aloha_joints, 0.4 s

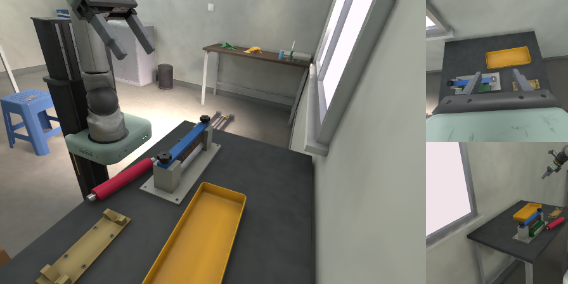R joints 28 -5 -15 90 27 65 133, 441 -259 1187, 65 -2 -76, -3 -100 0, 70. Torso joints 353. Camera 738 -616 1270, -27 80 -53, 92 37 10
[0.493, -0.088, -0.264, 1.564, 0.476, 1.142, 2.325, 0.64, 0.353]

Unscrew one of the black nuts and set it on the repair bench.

[0.469, -0.025, -0.240, 1.583, 0.387, 1.182, 2.244, 0.61, 0.353]
